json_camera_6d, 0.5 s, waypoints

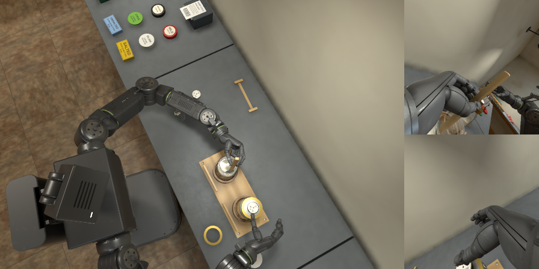R 210 280 888, 18 -71 68, 98 20 -4, 76, tips 13 -5 105, 18 83 105, 3 84 105, -11 84 102, -23 84 88. L 116 103 978, -6 94 -34, -100 -6 2, 9, tips 14 -28 104, 21 -49 105, 5 -49 104, -8 -36 47, -18 -35 43. Base. Camera 2009, 0 -28 -96
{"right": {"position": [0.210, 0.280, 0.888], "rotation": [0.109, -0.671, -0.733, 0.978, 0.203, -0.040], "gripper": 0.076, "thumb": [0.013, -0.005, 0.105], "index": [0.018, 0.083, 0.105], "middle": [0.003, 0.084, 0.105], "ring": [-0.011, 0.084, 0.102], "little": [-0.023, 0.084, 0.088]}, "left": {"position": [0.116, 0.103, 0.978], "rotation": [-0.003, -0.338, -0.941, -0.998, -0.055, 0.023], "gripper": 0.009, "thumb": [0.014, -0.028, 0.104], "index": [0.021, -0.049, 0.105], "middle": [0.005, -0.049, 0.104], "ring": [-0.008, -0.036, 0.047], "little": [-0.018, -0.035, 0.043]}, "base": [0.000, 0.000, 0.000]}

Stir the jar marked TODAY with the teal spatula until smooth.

{"right": {"position": [0.207, 0.278, 0.887], "rotation": [0.107, -0.672, -0.733, 0.978, 0.202, -0.042], "gripper": 0.076, "thumb": [0.012, -0.006, 0.105], "index": [0.018, 0.083, 0.105], "middle": [0.003, 0.083, 0.105], "ring": [-0.011, 0.084, 0.102], "little": [-0.023, 0.084, 0.088]}, "left": {"position": [0.086, 0.107, 0.976], "rotation": [-0.009, -0.377, -0.926, -0.998, -0.049, 0.030], "gripper": 0.000, "thumb": [0.016, -0.050, 0.095], "index": [0.018, -0.036, 0.099], "middle": [0.004, -0.043, 0.101], "ring": [-0.008, -0.036, 0.047], "little": [-0.018, -0.035, 0.043]}, "base": [0.000, 0.000, 0.000]}
